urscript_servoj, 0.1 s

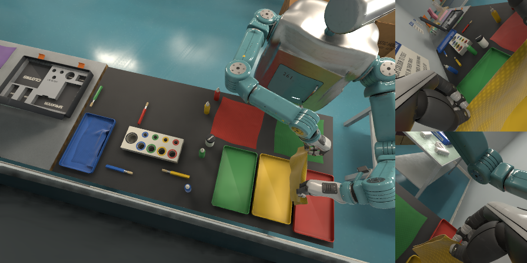R joints 98 0 -81 79 103 -62 -25, 419 164 236, 2 5 -100, -20 98 5, 0, tips 17 41 122, 21 56 124, 4 52 125. L joints 77 36 -42 79 83 -89 -42, 584 213 235, 11 6 -99, -29 96 3, 0, tips 16 -48 121, 21 -60 125, 4 -56 123. Torso joints 283. Base. Camera 864 -96 1003, -34 -19 -92, -52 85 2
servoj([1.7125, -0.0061, -1.4162, 1.3839, 1.7928, -1.0744, -0.4412]) # right
rq_move(255) # right
set_thumb([0.017, 0.041, 0.122]) # right
set_index([0.021, 0.056, 0.124]) # right
set_middle([0.004, 0.052, 0.125]) # right
servoj([1.3453, 0.6311, -0.7316, 1.3846, 1.4528, -1.5473, -0.7320]) # left
rq_move(255) # left
set_thumb([0.016, -0.048, 0.121]) # left
set_index([0.021, -0.060, 0.125]) # left
set_middle([0.004, -0.056, 0.123]) # left
set_torso([0.283])
set_base([0.000, 0.000, 0.0000])

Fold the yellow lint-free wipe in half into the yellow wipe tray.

servoj([1.7115, -0.0439, -1.4552, 1.3207, 1.8111, -1.0208, -0.4771]) # right
rq_move(253) # right
set_thumb([0.017, 0.052, 0.118]) # right
set_index([0.021, 0.049, 0.121]) # right
set_middle([0.005, 0.047, 0.122]) # right
servoj([1.3175, 0.6631, -0.7258, 1.3888, 1.4316, -1.5136, -0.7697]) # left
set_thumb([0.017, -0.057, 0.118]) # left
set_index([0.020, -0.050, 0.121]) # left
set_middle([0.004, -0.055, 0.123]) # left
